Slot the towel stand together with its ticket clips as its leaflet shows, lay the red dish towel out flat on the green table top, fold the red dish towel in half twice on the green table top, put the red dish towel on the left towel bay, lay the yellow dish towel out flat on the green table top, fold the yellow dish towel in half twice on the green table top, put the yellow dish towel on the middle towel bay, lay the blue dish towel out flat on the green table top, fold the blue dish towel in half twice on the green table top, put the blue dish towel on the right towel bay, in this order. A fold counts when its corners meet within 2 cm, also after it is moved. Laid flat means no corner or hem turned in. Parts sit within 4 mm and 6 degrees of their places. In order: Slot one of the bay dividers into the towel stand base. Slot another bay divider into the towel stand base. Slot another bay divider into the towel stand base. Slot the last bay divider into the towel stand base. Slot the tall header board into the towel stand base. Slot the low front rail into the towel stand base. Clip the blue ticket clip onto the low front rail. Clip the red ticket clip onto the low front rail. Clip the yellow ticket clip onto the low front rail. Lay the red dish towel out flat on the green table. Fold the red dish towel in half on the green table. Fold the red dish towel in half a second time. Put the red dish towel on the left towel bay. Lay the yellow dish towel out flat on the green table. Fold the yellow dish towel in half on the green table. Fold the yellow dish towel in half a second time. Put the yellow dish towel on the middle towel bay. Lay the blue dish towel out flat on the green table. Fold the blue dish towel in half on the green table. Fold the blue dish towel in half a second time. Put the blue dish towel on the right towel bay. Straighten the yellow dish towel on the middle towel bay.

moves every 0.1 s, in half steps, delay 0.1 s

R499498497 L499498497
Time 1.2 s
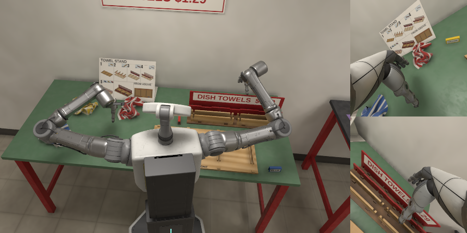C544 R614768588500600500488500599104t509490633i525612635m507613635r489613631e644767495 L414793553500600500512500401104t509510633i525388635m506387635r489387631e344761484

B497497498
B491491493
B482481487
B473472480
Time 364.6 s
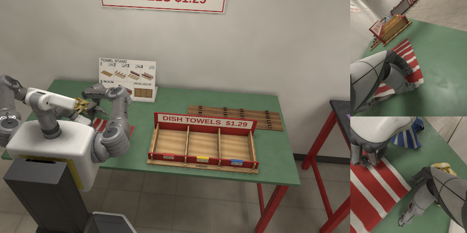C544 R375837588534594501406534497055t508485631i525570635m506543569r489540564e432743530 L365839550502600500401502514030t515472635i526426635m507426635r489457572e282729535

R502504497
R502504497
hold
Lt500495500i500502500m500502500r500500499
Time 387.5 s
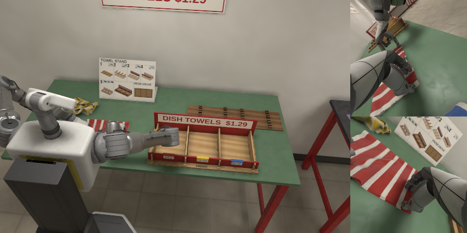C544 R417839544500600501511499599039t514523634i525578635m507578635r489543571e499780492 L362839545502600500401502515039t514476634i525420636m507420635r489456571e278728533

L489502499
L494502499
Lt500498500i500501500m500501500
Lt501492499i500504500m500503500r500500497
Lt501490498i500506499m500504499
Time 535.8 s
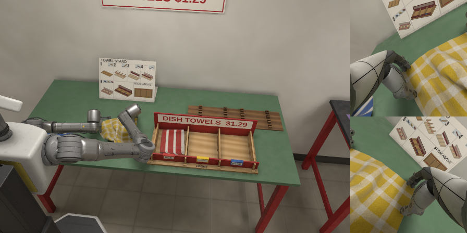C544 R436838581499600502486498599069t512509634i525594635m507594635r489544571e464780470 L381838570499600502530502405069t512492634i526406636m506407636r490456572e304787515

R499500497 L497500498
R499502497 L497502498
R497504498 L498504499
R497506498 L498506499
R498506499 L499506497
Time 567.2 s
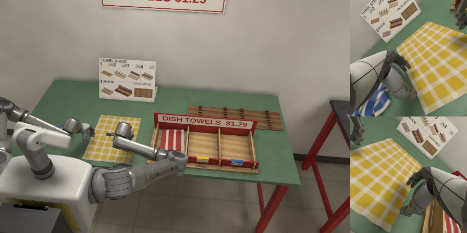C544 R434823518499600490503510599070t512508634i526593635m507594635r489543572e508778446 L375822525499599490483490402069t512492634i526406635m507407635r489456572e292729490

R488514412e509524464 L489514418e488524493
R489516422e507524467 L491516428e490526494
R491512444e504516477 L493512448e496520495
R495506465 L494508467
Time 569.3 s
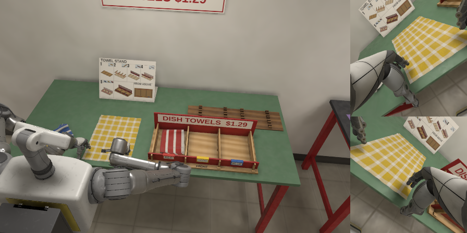C544 R431827493499599489503511599071t511507634i526595635m507595635r489543572e511785435 L372827501498599489483489402104t509510633i525389635m507388636r489387631e288735488

Rt498485499i499512500m499516500r498542557
Rt498489498i499507499m499513499r499569544
Ri500504499r501552520
Rr501527501
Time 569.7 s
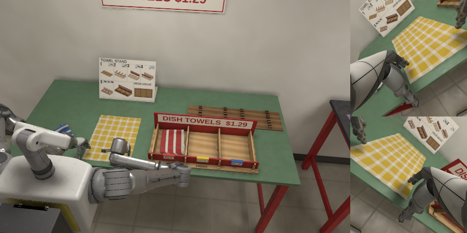C544 R431827493499599489503511599102t509491633i524607636m506611635r487593633e511785435 L372827501498599489483489402104t509510633i525389635m507388636r489387631e288735488

Rr501512498
Rt501504501i500501500m500498500r500503499 Lt500497501i499500500m500501500r500502500
R499502497500502500500t501508501i500497500m500494500r500497499 L501502498t501493501i500503500m500505500r500505500
R498506499t502511501i500493500m500491500r500490500 L501506498500498500500t502490501i500507500m500508500r500508500
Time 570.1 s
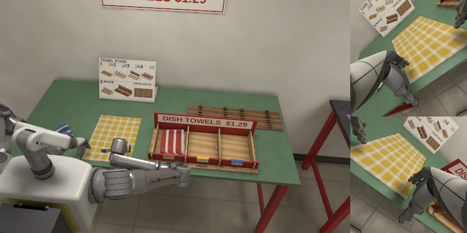C544 R431827493499599489503511599103t509492633i525611635m506611635r489609632e511785435 L372827501498599489483489402103t509509634i525390636m507388636r489388631e288735488

R500510500500504500500t502511500i500491500m500489500r500489500 L500512500500496500500t502489500i500509500m500510500r500510500
R500516500501506498500t502510500i500490500m500489500r500495500 L499516502500496500500t501491500m500511500r500511500
R498520499501508498500t501504500i500490500m500495500r500495500 L499520502500496500500t501492500i500506499m500511500r500511500
R497520501502508501500t501504500i500496500m500495500r500496500 L502522501500496500500t500497500i500503500m500504500r500505500
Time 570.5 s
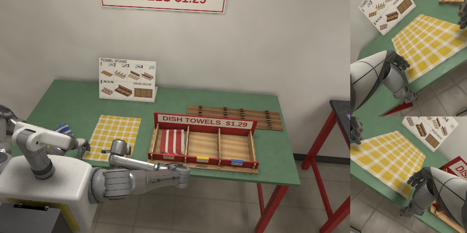C544 R431830493499599489507511599077t511505634i525599636m506598635r489598631e510786435 L372830501499599489485489402079t511496634i525400636m507401636r489401631e289738488

R497520501500508500500i500496500m500496500 L500520500502496501500t500497500i500503500m500504500r500503500
R498518499501506498500t500504500i500499500m500499500 L500518500i500504500r500501500
R498514499t500512500i500494500m500497500 L500514500501498498500i500503500
R501512498t500501500i500499500m500499500 L500512500t500502500i500498500
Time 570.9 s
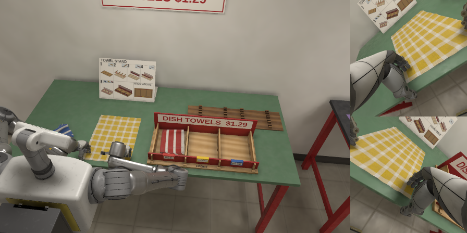C544 R430834494499599490512510599070t512509634i525594636m506595635r489595631e508789434 L373834502499599489488489401071t512492634i524405636m507406636r489405631e290742488

R501510498t500498500 L498512499t500496500i500501500m500502500e508504502
R501508498t499494500 L499510497t500501500i500500499m500500499e508504502
R499506497 L501506498t500499500i500501500m500501500
R499504497 Lt500491499i500505500m500502499
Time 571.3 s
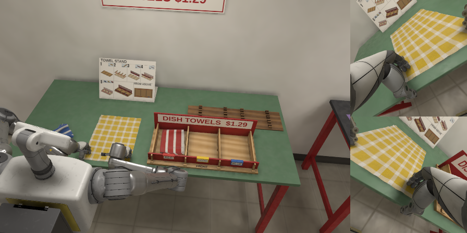C544 R431837494499599490512510599068t512509634i525593636m506594635r489595631e507791433 L373837502499599489488489401069t512491634i524405635m507407635r489405631e291743488

L499500497t500500499i500501500m500499500
hold
Lt499505500
hold
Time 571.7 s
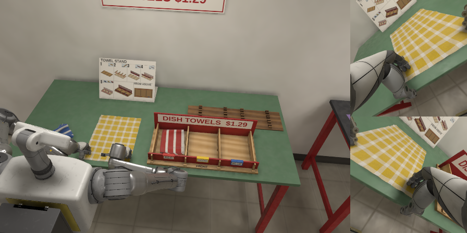C544 R430837494499599490512510599069t512509634i525593636m506594635r489595631e507791433 L372837502499599489488489401067t512490634i524406635m507407635r489405631e291744488

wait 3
R501502498 L501500498
R499504497 L501502498
R499504497 L499502497
R499502497 L499502497
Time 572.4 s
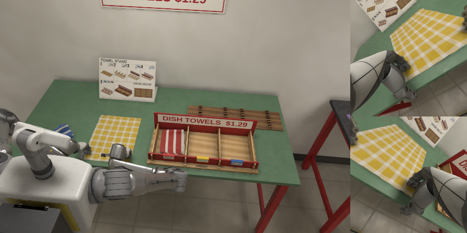C544 R430838494499599490512510599069t512509634i525593636m506594635r489595631e507791432 L373838502499599489488489401069t512492634i524406635m507406635r489405631e291744488

R499504497
hold
hold
Rm501500501 L499502497
R499502495 L499502495i501501500m500500501
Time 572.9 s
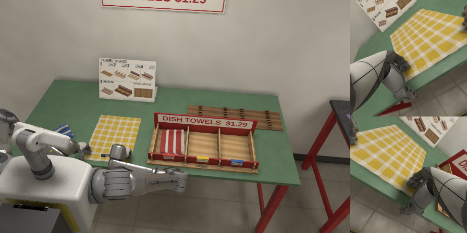C544 R430838494499600491512509599069t512509634i524593636m506593635r489595631e507791432 L373838502499599490488490401069t512492634i524406635m507406635r489405631e291745488

R498502487497500501500 L498502487
R498502480i501500500 L498500480499500502500
R497502477 L494502474m499501501
R496502475 L495502472
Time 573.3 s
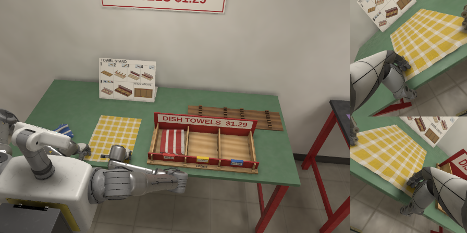C544 R430838491499600491512510599070t512508634i525594636m507594635r489595631e507792431 L372838499499600490488490401069t512492634i525407635m507405635r489405631e291745487

R495500472 L495500469i499500500m499502500
R495500472i499500500 L495500469m500502500
R497502473 L495502469
R497502473497500501500 L496500470m501502500
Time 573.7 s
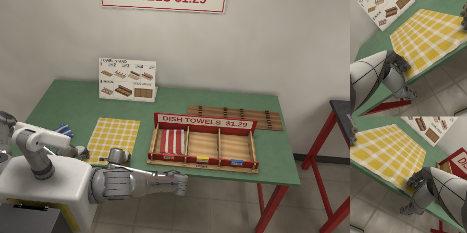C544 R429838486499600490512510599070t512508634i525594636m507594636r489595631e507793429 L371838494499600490488490401069t512492634i525407635m506406635r489405631e290747486

R497502473 L495500472
R496502475m499499500 L496502475
R496502479 L497500477
R497502485m499498500 L497500485
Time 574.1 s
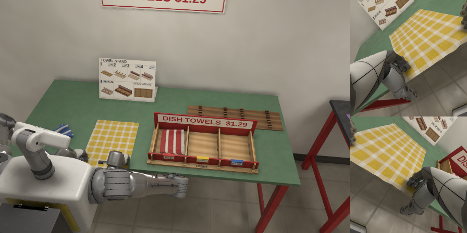C544 R429838481499599490512510599070t512508634i525594636m507594635r489595631e508795426 L371838488499599490488490401068t512492634i524407635m507407635r489405631e289750485

R499502490 L498500492m500499500
hold
Rm500499500
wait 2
R499498495502500501500i501500500 L500498496503500499500
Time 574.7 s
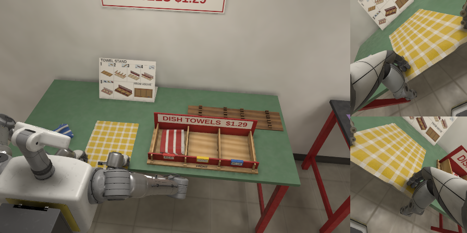C544 R429838480499599490512510599069t512508634i524594636m506593635r489595631e508795425 L371838487499599490488490401069t512492634i524407635m507407635r489405631e288751485

R500494493506500501500 L499494495505500499500
R499490490514500499500m501499500 L498490492513500498500
R500488488520500498500m500501500 L497488489521500496500
R500492488526500499500m500501500 L497494489527500493500e497530489
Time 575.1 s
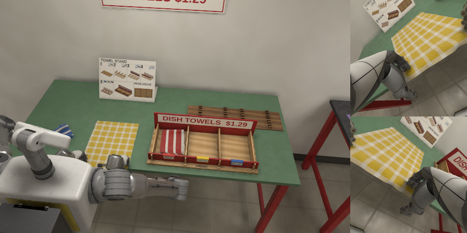C544 R429837479499600497512503599069t512508634i525594636m507593635r489595631e508796423 L370837486500600497488497401069t512492634i524407635m507407635r489405631e288752484

R500498488531500502500 L495500488528502491500
R502502488533498503500 L497502489531502490500
R502506488534498501500e513506457 L495504488532502488500
R502506488534498501500 L495506488532502488500
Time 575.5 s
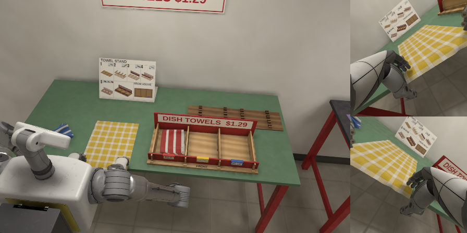C544 R429836478498598519511481598069t512508634i525594636m506594635r489595631e510798415 L370836485506598518487519403069t512492634i524407635m507407635r489406631e287760481

R500506488534498501500 L496508491532502488500
R500506488533498503500 L496508491534502489500
R501508489533498503500e505504466 L496508491534502489500e490554462
R502510492534498501500e505502475 L495508493531502490500e483556453
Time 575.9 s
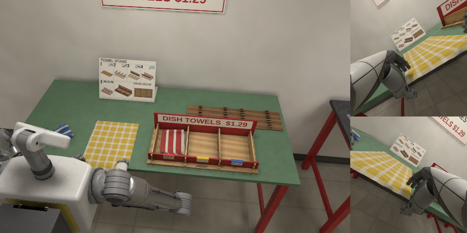C544 R429837477496590543511458590069t512508634i525594636m506594635r489595631e512800405 L369837484514590541488543410069t512492634i524407635m507407635r489406631e286770475

R502510497534498501500 L496510495531502490500e481552452
R502510497534496501500 L497510498534504489500e485546454
R503512499532494500500 L496510500534504489500e488542456
R503512499532494500500 L497510501533504491500e490538457
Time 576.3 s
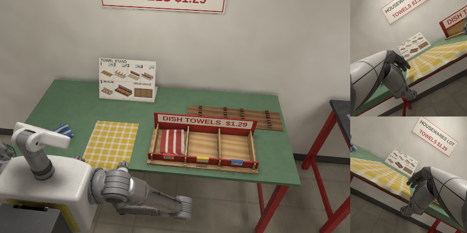C544 R430839477494577564509437577069t512508634i525594636m506594635r489595631e512801401 L369839484521577561490563423069t512492634i524407635m507407635r489406631e283781465

R503510499532496500500 L497512501533504491500e495536460
R502510501532496500500 L497514501531506490500e501532470
R503512502532496500500 L497512501530506492500e503528474
R503510506528496500500 L499510506527504493500e503526474
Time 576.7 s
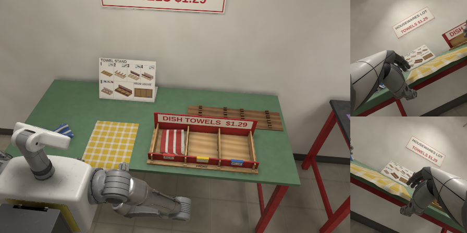C544 R430841478492559580507420559069t512508634i525594636m506594635r489595631e511802400 L369841485528559576492580441069t512492634i524407635m507407635r489406631e282789457

R503508511523496500500 L500506512523502492500e507520483
R503506518517498498500 L501504519516502496500
R504502525512500500500 L502502524511502497500
R505500528507500500500 L503502527507500500500
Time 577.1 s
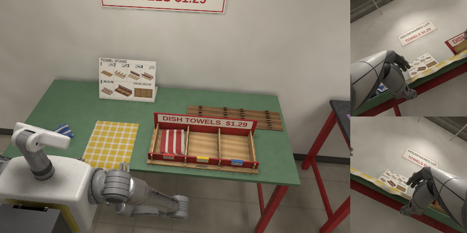C544 R431842481490545589506411546069t512508634i525594636m506594635r489595631e509803403 L369842489531545584494589454069t512492634i524407635m507407635r489406631e284793454

R504500525 L502500524504500500500
R502498517503500499500 L502498517503500499500
R501498510 L501498510503500499500
hold
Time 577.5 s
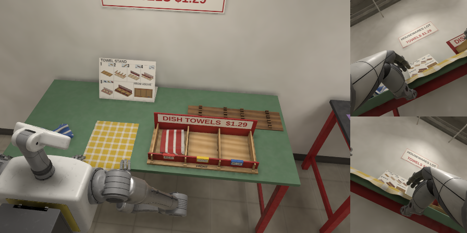C544 R431842486490542590505410543069t512508634i525594636m506594635r489595631e507803406 L369842494531542585495590457069t512492634i524407635m507407635r489406631e285793455

L500498500
hold
hold
R501498498503500499500t500501500i499499500m500498500r500498500 L499498497t500498500i500502500m500502500r500502500
R501496498t501504500i499495500m500495500r500495500 L499496497t501495500i500506500m500505500r500505500
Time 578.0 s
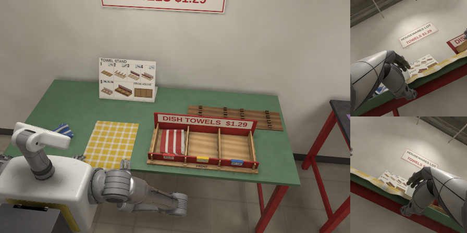C544 R431842487490542590505410543069t512508634i525594636m506594635r489595631e507803407 L369842494531542585495590458069t512492634i524407635m507407635r489406631e285793455

R501496498 L500496496
R502496497t501504500i500496500m500495500r500495500 L500496496t501495500i500505500m500505500r500505500
R500496496t501504500i500495500m500495500r500495500 Lt501496500i500505500m500505500r500505500
Rt501504500m500495500r500495500 L498498496t501496500i500505500m500505500r500505500
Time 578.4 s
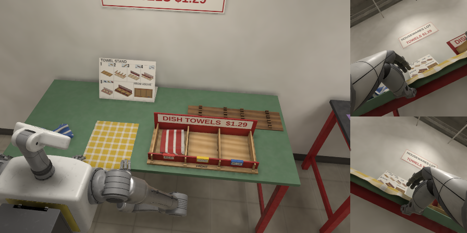C544 R432841486490541591505409542060t512513634i524589636m506588635r489589631e507803406 L369841494531542585495590458057t513486634i524413635m507412635r489411631e285793455

R498498496t501504500i500495500m500495500r500495500 L499498495t501496500i500505500m500505500r500505500
R499498495t501504500i500495500m500495500r500495500 L500496496t501496500i500505500m500505500r500505500
Rt501504500i500495500m500495500r500495500 L499496497t501496500i500505500m500505500r500505500
R500496496t501504500i500495500m500495500r500495500 L499496497t501496500i500504500m500505500r500505500
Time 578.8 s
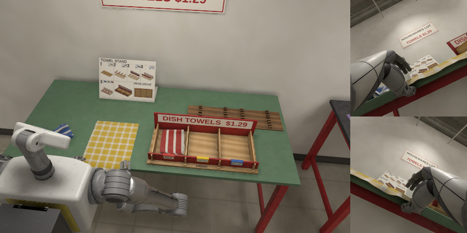C544 R432841486490541591505409542049t513517634i524583636m506582635r489583632e508803406 L369841493531542585495590458046t513481634i524419635m507419635r489418631e285793455

Rt501504500i500494500m500495500r500495500 L500498496t501496500i500504500m500505500r500505500
R500498496t501504500i500494500m500495500r500495500 L499498495i500504500m500505500r500505500
R500498496t501504500i500494500m500495500r500495500 Lt501496500i500504500m500505500r500505500
R499496495t501504500i500494500m500495500r500495500 L499496497i500504500m500505500r500505500
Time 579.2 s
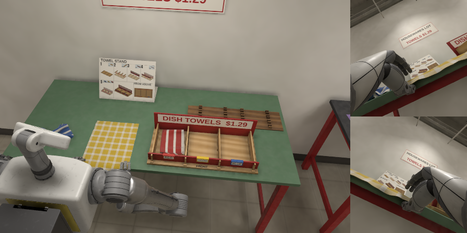C544 R432841485490541591505409542037t514522634i524576636m506575635r489576632e508803406 L369841493531542585495590458036t514477634i524425635m507425635r489424631e284793455

Rt501504500i500494500m500495500r500495500 L500496496t501496500i500504500m500505500r500505500
R499498497t501504500i500494500m500495500r500495500 Lt501496500i500504500m500505500r500505500
R500498496t501504500i500494500m500495500r500495500 L500498496i500504500m500505500r500505500
R499496495t501504500i500494500m500495500r500494500 L500498496t501496500i500504500m500505500r500505500
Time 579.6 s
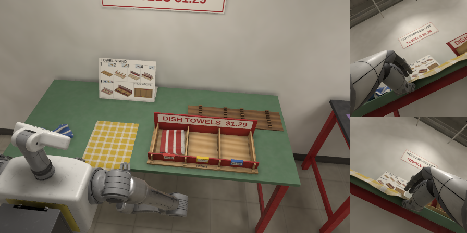C544 R431840485490541591505409542026t515527634i524568636m506569635r489570632e508803405 L369840492531542585495590458026t515473634i524429635m507431635r489430631e284793455

Rt501504500i500494500m500495500r500494500 L499496495t501496500i500504500m500505500r500505500
R499496497t501504500i500494500m500495500r500494500 Li500505500m500505500r500505500
R500498496t501504500i500494499m500495500r500494500 L499498497t501496500i500505500m500505500r500505500
R500498496t501504500i500493499m500495500r500494500 L500498496t501496500i500505500m500505500r500505500
